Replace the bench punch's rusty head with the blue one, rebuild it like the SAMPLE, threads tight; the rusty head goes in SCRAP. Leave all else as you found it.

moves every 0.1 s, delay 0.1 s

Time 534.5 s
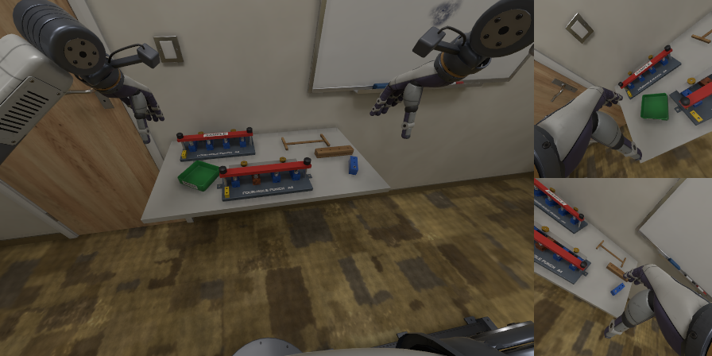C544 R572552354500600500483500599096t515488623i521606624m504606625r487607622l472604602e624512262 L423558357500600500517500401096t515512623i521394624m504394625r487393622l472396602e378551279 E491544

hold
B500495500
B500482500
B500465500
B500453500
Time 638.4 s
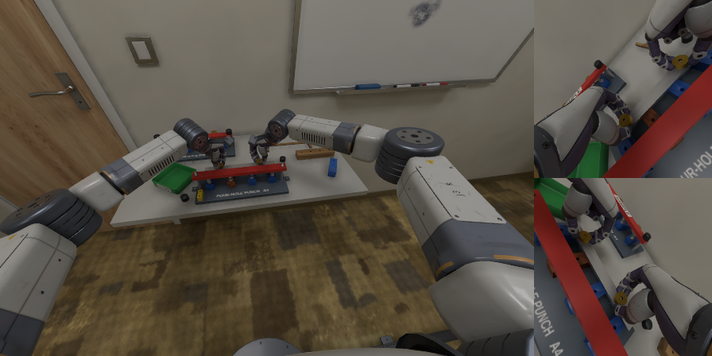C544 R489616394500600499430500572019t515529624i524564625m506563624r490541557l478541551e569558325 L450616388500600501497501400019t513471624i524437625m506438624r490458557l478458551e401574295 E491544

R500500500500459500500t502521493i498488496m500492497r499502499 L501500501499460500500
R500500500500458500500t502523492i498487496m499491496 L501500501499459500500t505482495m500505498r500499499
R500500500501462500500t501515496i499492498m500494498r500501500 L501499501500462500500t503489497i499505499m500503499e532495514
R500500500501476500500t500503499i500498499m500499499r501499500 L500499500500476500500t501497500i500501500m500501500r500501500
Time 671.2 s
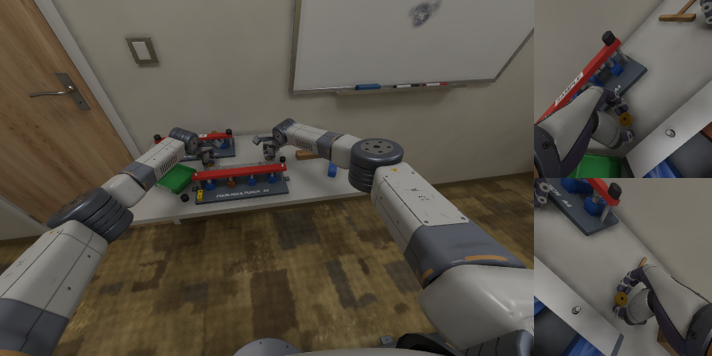C544 R500630414500600500463500593031t515524624i524569625m506571625r490542557l478542552e556565326 L433630403500600500498500400039t515480624i524426625m506427625r490460560l478459554e413577299 E491544

Ri500503500m500502500r500497504l501498506 Lr500500502
Rr500497504l501498504 Lr500500502
Rr500498504l500500502 Lr500500502l501500502
Rr500500502l500500502 Lr500500502
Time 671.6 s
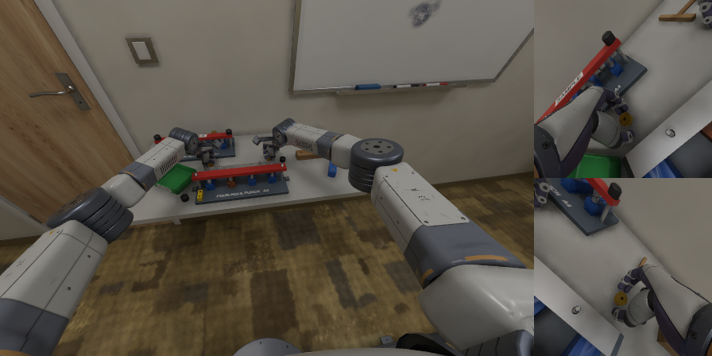C544 R500630414500600500463500593038t515520624i524573625m506574626r490539562l478540558e556565326 L433630403500600500498500400039t515480624i524426625m506427625r490460563l478461558e413577299 E491544

Rr500500502 Lr500500502
Lr500500502
Rr500501502
hold
R500499500l501499500 L500499500
R500496500 L500495500
R500491500 L500489500t500501500i500499500m500498500
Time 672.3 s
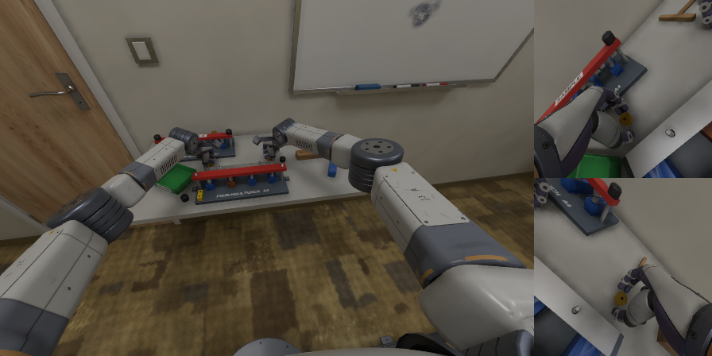C544 R500630414500600499463500593038t515520624i524573625m506574626r490540566l478539559e556565326 L433630403500600500498500400039t515480624i524426625m506427625r490460566l479461560e412577299 E491544

R500484500 L500480499
R499477499t500496500i500504500m500503500 L500471497500501500500
R496469495500501500500 L499460491500502500500
R491462488500502500500e510473501 L497451483500504500500
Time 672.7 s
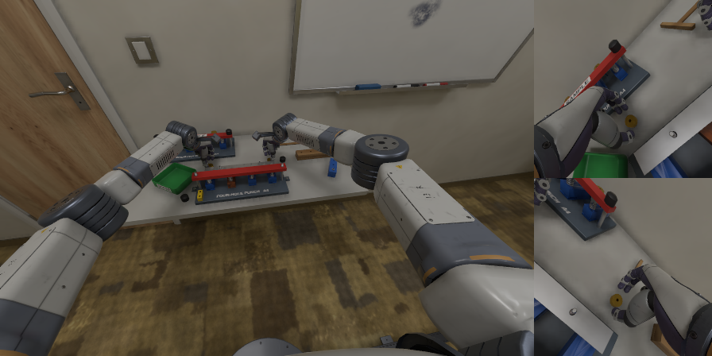C544 R500624414500600500463500593040t515520624i524574625m506575626r490540566l479539559e558562326 L433622403500600500497500400041t515481624i524425625m507425626r490460566l479461560e410575299 E491544

R484455478500503500500 L495443473500506500500
R479456469500505500500 L494443464500507500500
R475466463500506500500 L493451458500508500500
R472479459500506500500 L493464453499510499500e461490474
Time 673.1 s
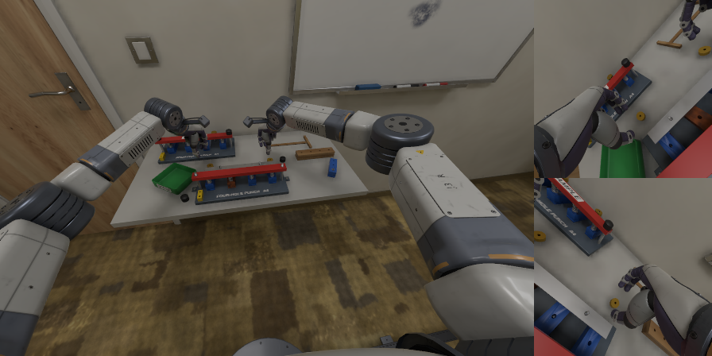C544 R494607406500600500468500595046t515516624i524577625m506577626r490540566l479539559e562550326 L432601393499600501490501401041t515481624i524425625m507425626r490460566l479461560e397569294 E491544

R468490454499506500500 L491480445499512499500
R466496452499507500500e489483499 L490492439499514500500
R467499453499507499500 L489499436499514500500
R471500460500506499500 L490500443499512500500
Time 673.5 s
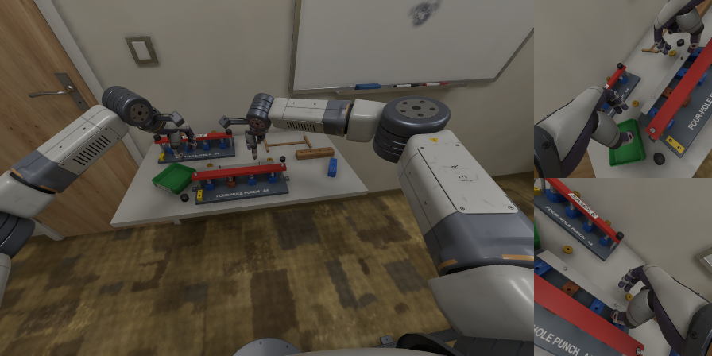C544 R482601388500600500477500597046t515516624i524577625m506577626r490540566l479539559e562542325 L429590371499600501474501403041t515481624i524425625m507425626r490460566l479461560e381567280 E491544

R480501471500504500500 L493501458498509500500
R488501483499503501500 L497501475498506499500
L500502489499503499500
hold
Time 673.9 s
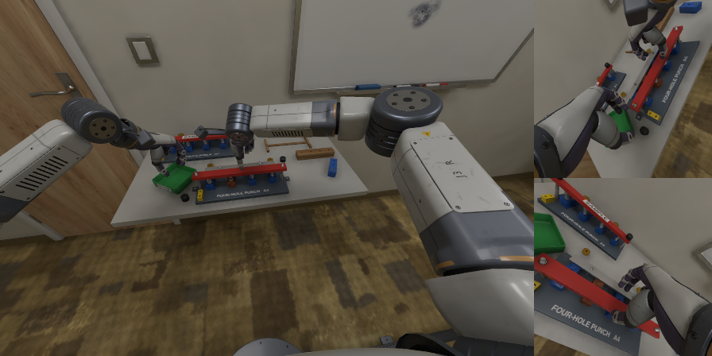C544 R473601375500600501483499599046t515516624i524577625m506577626r490540566l479539559e557539326 L426590353499600501462500408041t515481624i524425625m507425626r490460566l479461560e371568267 E491544

R500500500
hold
L500500500
R501500501
R502500501 B500500502
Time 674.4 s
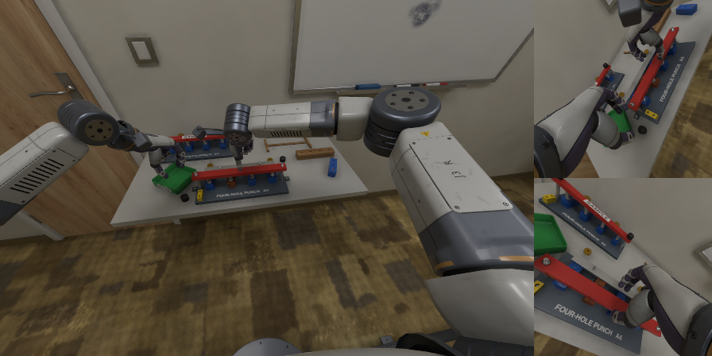C544 R473601374500600500484500599046t515516624i524577625m506577626r490540566l479539559e556539325 L426590352500600500461500408041t515481624i524425625m507425626r490460566l479461560e370568266 E491544

R503500501 B500499503
R503500500500501500500 B500499504
R505500501 B500499505
R506500501500502500500 B500499507
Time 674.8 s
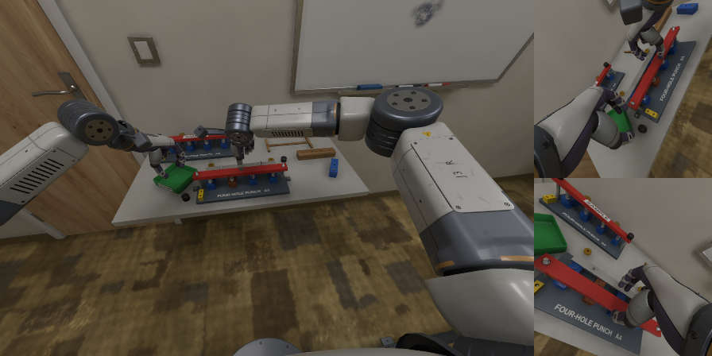C544 R474601374500600500484500599046t515516624i524577625m506577626r490540566l479539559e557539325 L426590352500600500461500408041t515481624i524425625m507425626r490460566l479461560e370568266 E491544

R507500501 B500498508
R507500501500502499500 B500498508
R508500501 B500497509
R509500501500502500500 B500497510
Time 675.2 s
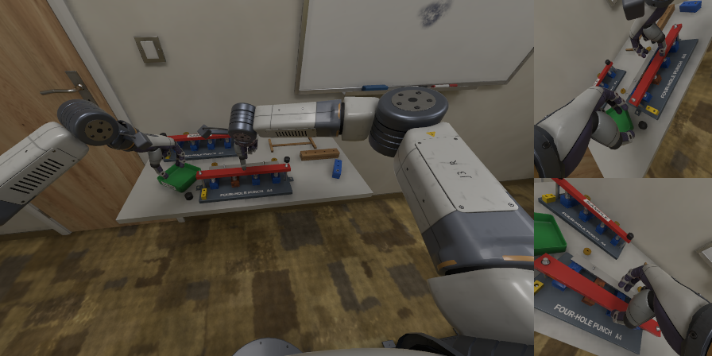C544 R477601375500600500487500599046t515516624i524577625m506577626r490540566l479539559e559539325 L426590352500600500461500408041t515481624i524425625m507425626r490460566l479461560e370568267 E491544

R510500501500502500500 B500497512
R511500502500503500500 B500497513
R512500502500503500500e509496498 B500497514
R513500501500503500500 B500496514
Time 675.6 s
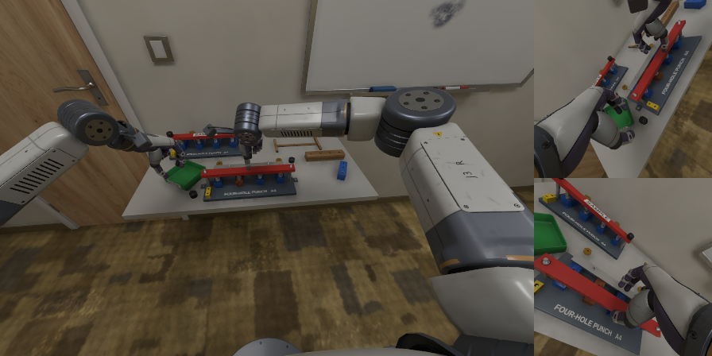C544 R481601376500600500490500600046t515516624i524577625m506577626r490540566l479539559e562539325 L426590352500600500461500408041t515481624i524425625m507425626r490460566l479461560e370568267 E491544

R514500501500503500500 B499496515
R514500501500503500500 B499496516
R515500501500504500500 B500496517
R515500502500504500500 B500495518
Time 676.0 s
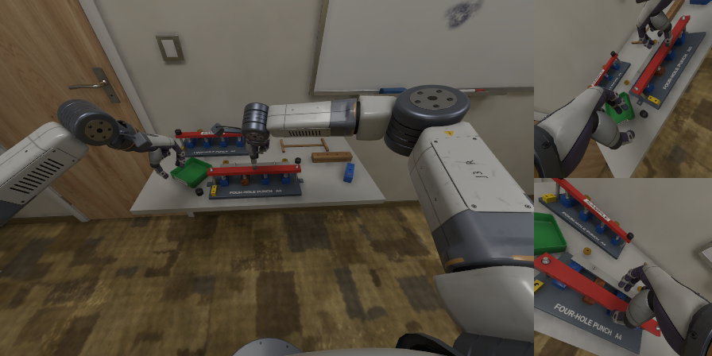C544 R487601376500600500495500600046t515516624i524577625m506577626r490540566l479539559e566538324 L426590352500600501461500408041t515481624i524425625m507425626r490460566l479461560e370568267 E491544

R516500502500504500500 B499495519
R518499501500504500500 B499495519
R518499500500504500500 B499495520
R518500501500504500500e513496496 B499494521
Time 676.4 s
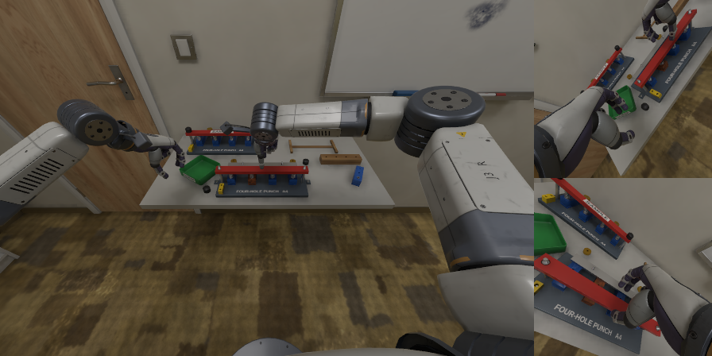C544 R493601377500600500500500600046t515516624i524577625m506577626r490540566l479539559e571538323 L426590352500600501461501408041t515481624i524425625m507425626r490460566l479461560e370568267 E491544

R518501501500504500500 B499494522
R519500500500504500500 B499494522
R520500500500505500500 B499494523
R521500500500505500500 B499494523
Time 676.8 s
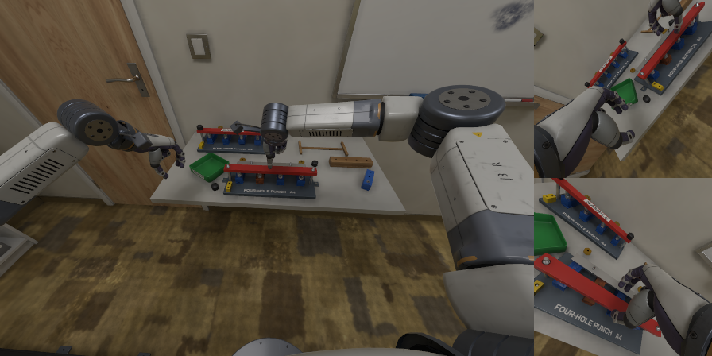C544 R501601377500600500506500600046t515516624i524577625m506577626r490540566l479539559e576538321 L426590352500600501461500408041t515481624i524425625m507425626r490460566l479461560e370568267 E491544

R520500500500505500500 B498494524
R521500500500505500500 B498493524
R521500499500505500500 B499493525
R522500499500505500500e513497494 B498493525
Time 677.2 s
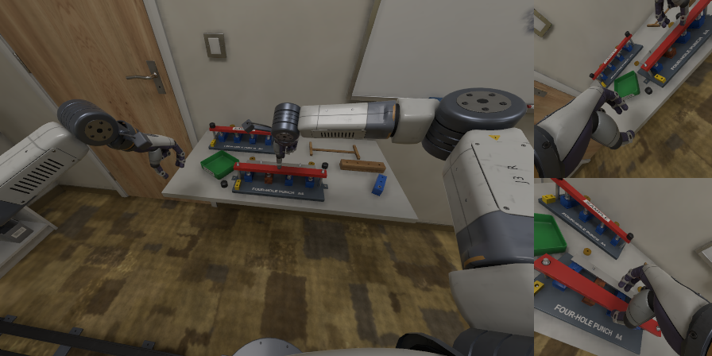C544 R510601377500600500514500599046t515516624i524577625m506577626r490540566l479539559e583538320 L426590352500600501461501408041t515481624i524425625m507425626r490460566l479461560e371568267 E491544

R522500499500505500500 B497494525
R521499497500505499500 B498493526
R523500497500505500500 B498493526
R523501499499505500500 B497493526
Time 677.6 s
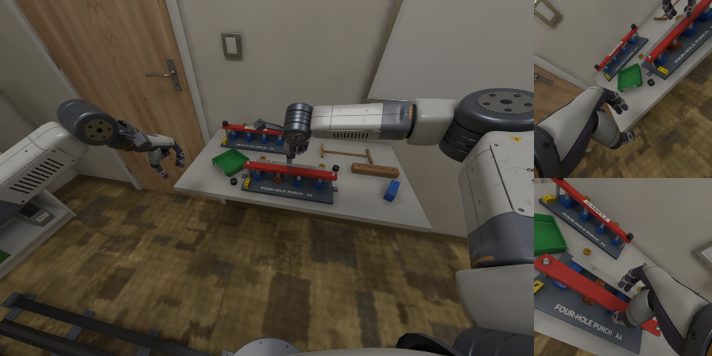C544 R519601377500600500521500598046t515516624i524577625m506577626r490540566l479539559e589537317 L426590352500600501461501408041t515481624i524425625m507425626r490460566l479461560e371568268 E491544

R523501498499505500500 B497493526
R522499497500505500500 B497493527
R522500497500506500500 B497494526
R523500497500506500500e514498491 B497494526
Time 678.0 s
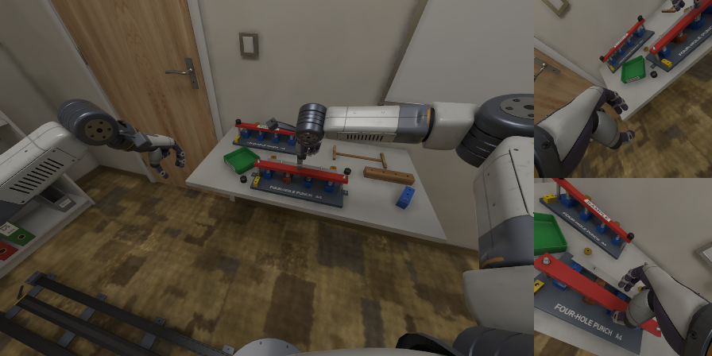C544 R528601375500600500528500596046t515516624i524577625m506577626r490540566l479539559e595538314 L426590352500600501461500408041t515481624i524425625m507425626r490460566l479461560e371568268 E491544

R523500497500505500500e513497491 B497493526
R522500496500505500500 B497493526
R523500495500505499500 B497494526
R522500495500505500500 B496494526
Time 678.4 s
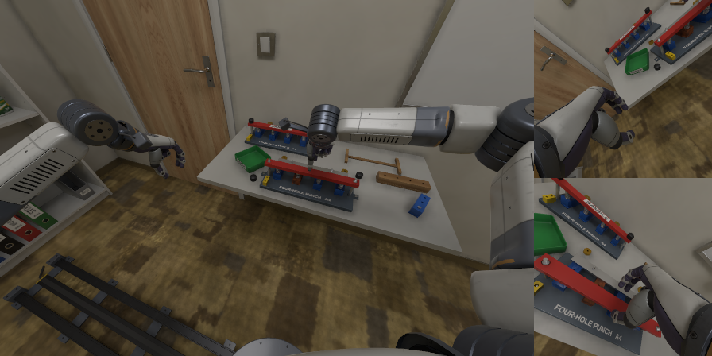C544 R537601374500600500535500594046t515516624i524577625m506577626r490540566l479539559e601538310 L426590352500600501461500408041t515481624i524425625m507425626r490460566l479461560e370568267 E491544

R521500495500505500500 B496494526
R521500495500505500500 B496494525
R522500495500505500500 B497494525
R521500495500505500500 B497494525
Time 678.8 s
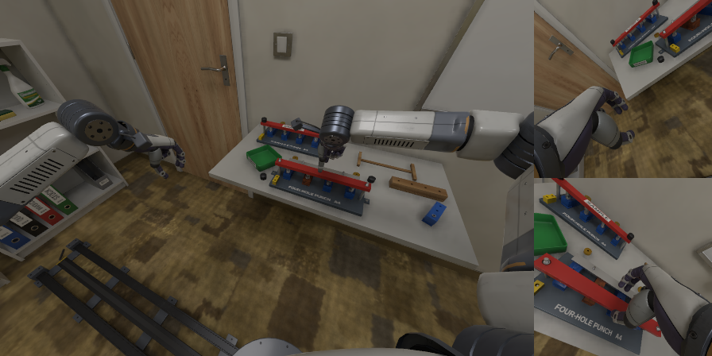C544 R546601372500600500542500591046t515516624i524577625m506577626r490540566l479539559e607539306 L426590352500600501461500408041t515481624i524425625m507425626r490460566l479461560e370568267 E491544

R521500495500505500500 B496495525
R520500494500505500500e510500490 B496495524
R519499493500505500500e511499489 B496495523
R519500494500505500500e511500489 B496495522
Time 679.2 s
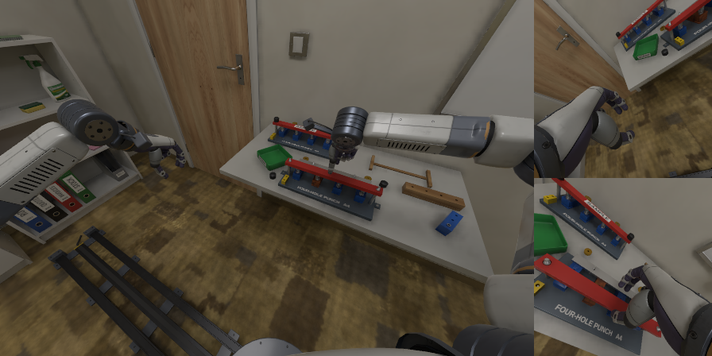C544 R555601370500600500548500588046t515516624i524577625m506577626r490540566l479539559e612540301 L426590352500600501461501408041t515481624i524425625m507425626r490460566l479461560e371568268 E491544

R519501494500505500500 B496495522
R518500494500504499500 B496495521
R517500494500504499500 B496496521
R516500494500504500500 B497496520
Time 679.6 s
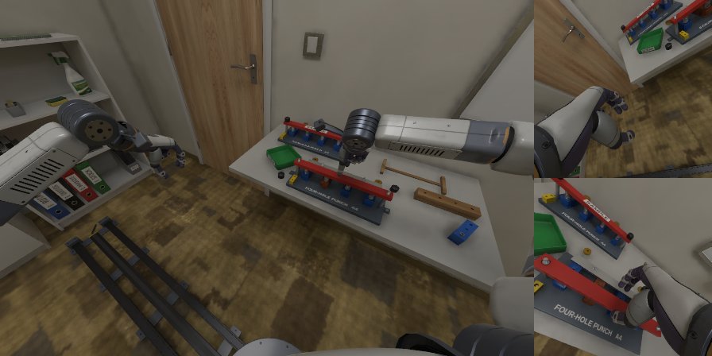C544 R562601367500600500554500584046t515516624i524577625m506577626r490540566l479539559e616541297 L426590352500600501461500408041t515481624i524425625m507425626r490460566l479461560e370568267 E491544

R516500494499504500500 B497496520
R516500495499504500500 B497497518
R515500494500503500500 B497497517
R514500494501503500500 B497497517
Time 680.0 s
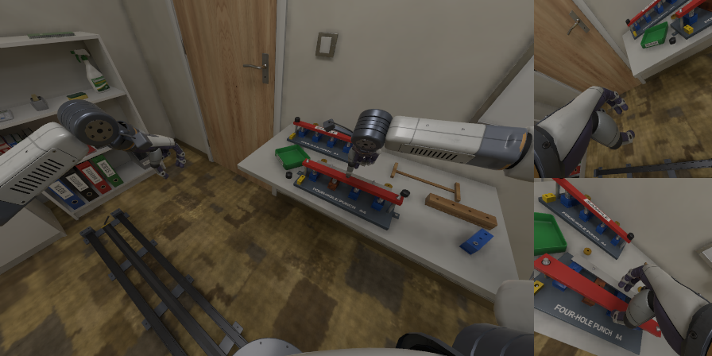C544 R569601365500600499559500581046t515516624i524577625m506577626r490540566l479539559e620542293 L426590352500600501461500408041t515481624i524425625m507425626r490460566l479461560e370568267 E491544

R513500494500503500500 B497497516
R513500495500503500500 B497497515
R512500495500503500500 B497498514
R511500495500503500500 B497498513
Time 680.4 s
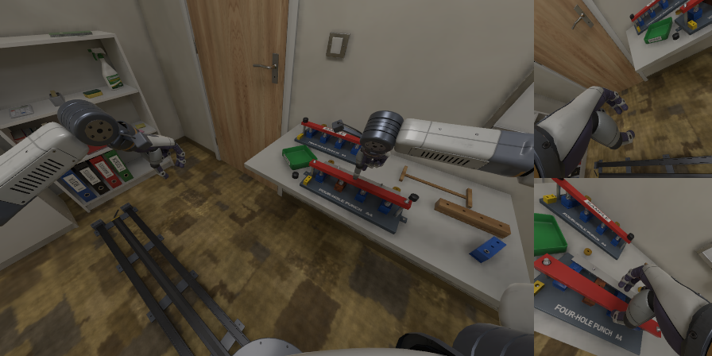C544 R575601363500600500562500579046t515516624i524577625m506577626r490540566l479539559e623543289 L426590352500600500461500408041t515481624i524425625m507425626r490460566l479461560e370568267 E491544

R509500495500503500500 B498498512
R509500496 B498498511
R509501497500502500500 B498498510
R507500497500502500500 B498498509
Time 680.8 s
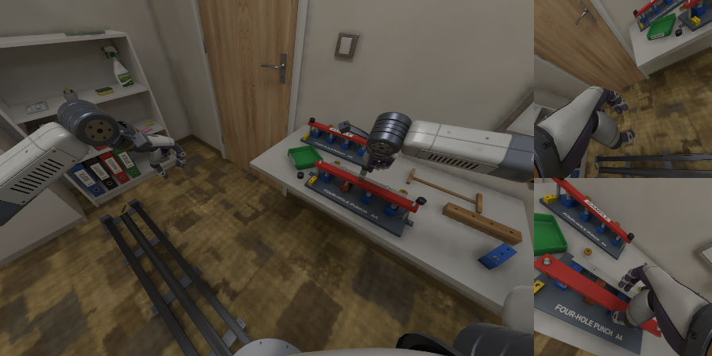C544 R579601361500600500565500576046t515516624i524577625m506577626r490540566l479539559e625544286 L426590352500600500461500408041t515481624i524425625m507425626r490460566l479461560e370568267 E491544

R506500497 B498499509
R506500497500501500500 B499499507
R505500497500501500500 B499499506
R504501498 B499499505
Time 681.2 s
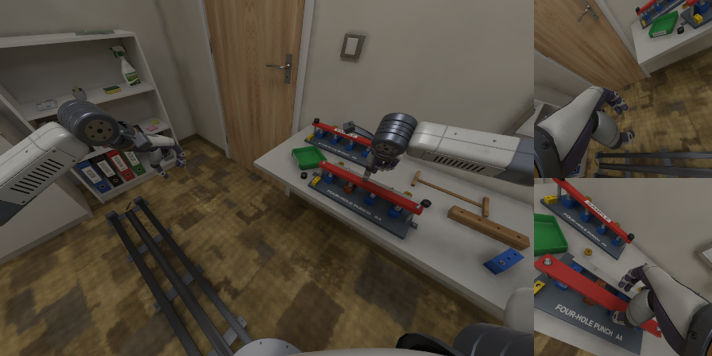C544 R581601360500600500566500575046t515516624i524577625m506577626r490540566l479539559e626545284 L426590352500600501461501408041t515481624i524425625m507425626r490460566l479461560e371568267 E491544

R503500498500501500500 B499499504
hold
R501500500 B500500501
R501500500
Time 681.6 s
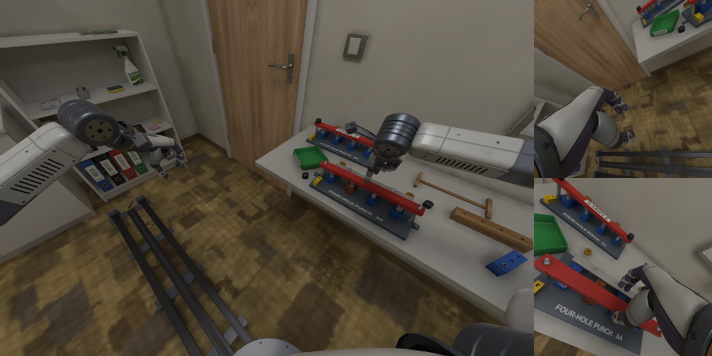C544 R582601359500600500567500574046t515516624i524577625m506577626r490540566l479539559e627546283 L426590352500600500461500408041t515481624i524425625m507425626r490460566l479461560e370568266 E491544

hold
hold
E499500
E486497
E458492
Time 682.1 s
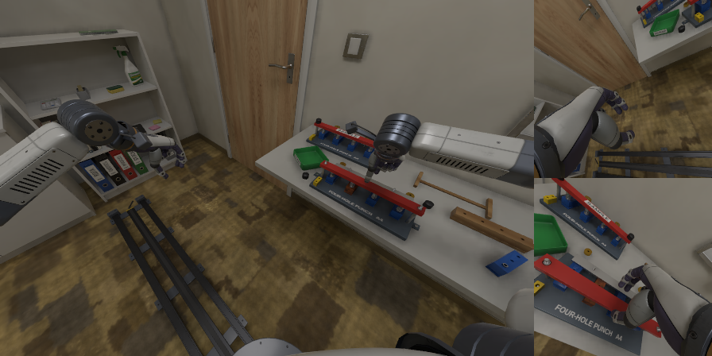C544 R582601359500600500567500574046t515516624i524577625m506577626r490540566l479539559e627546284 L425590352500600500461500408041t515481624i524425625m507425626r490460566l479461560e370568266 E491544

E425486
E401481
E395480
E411483
